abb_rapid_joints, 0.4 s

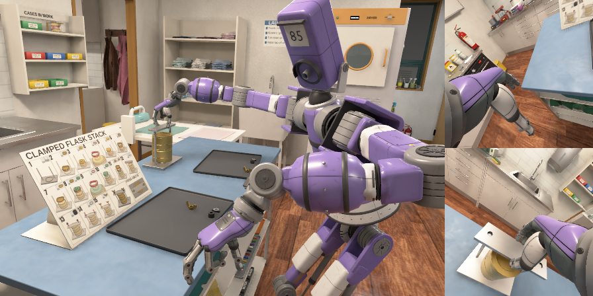R joints 118 63 -88 48 77 -60 16, 594 -600 202, 0 0 -100, 87 -49 0, 42, tips 14 17 124, 23 74 125, 6 74 125, -10 43 55. L joints 136 88 -123 118 56 -55 54, 465 394 104, 0 0 -100, -98 -21 0, 96, tips 15 9 124, 24 -102 125, 6 -102 125, -10 -40 66. Torso joints 449. Base. Camera 557 950 536, -16 -95 -28, -99 16 4
T_ROB_R: MoveAbsJ [118.4,63.1,-87.8,48.1,77.3,-60.1,16.4], vmax, fine, tool0;
T_ROB_R: g_MoveTo 42.0;
T_ROB_R: Set_thumb [14.3,17.3,124.4];
T_ROB_R: Set_index [23.5,74.1,125.4];
T_ROB_R: Set_middle [5.7,74.5,125.5];
T_ROB_R: Set_ring [-9.9,43.1,55.3];
T_ROB_L: MoveAbsJ [135.7,87.7,-123.0,117.6,55.6,-54.5,54.5], vmax, fine, tool0;
T_ROB_L: g_MoveTo 96.0;
T_ROB_L: Set_thumb [15.1,9.4,123.8];
T_ROB_L: Set_index [24.2,-102.4,124.9];
T_ROB_L: Set_middle [6.3,-102.5,125.4];
T_ROB_L: Set_ring [-9.9,-40.0,65.8];
Set_torso [449.0];
Set_base [0.0,0.0,0.0];

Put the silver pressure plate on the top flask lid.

T_ROB_R: MoveAbsJ [117.3,63.4,-87.6,48.8,77.3,-59.1,17.0], vmax, fine, tool0;
T_ROB_R: g_MoveTo 27.2;
T_ROB_R: Set_thumb [17.7,48.8,115.9];
T_ROB_R: Set_index [22.5,58.7,122.2];
T_ROB_R: Set_middle [5.2,59.0,120.9];
T_ROB_R: Set_ring [-9.9,43.1,55.2];
T_ROB_L: MoveAbsJ [135.7,87.8,-123.0,117.6,55.6,-54.4,54.4], vmax, fine, tool0;
T_ROB_L: Set_thumb [15.1,9.6,124.4];
T_ROB_L: Set_index [24.1,-102.8,125.0];
T_ROB_L: Set_middle [6.3,-102.7,125.4];
T_ROB_L: Set_ring [-9.9,-39.8,65.5];
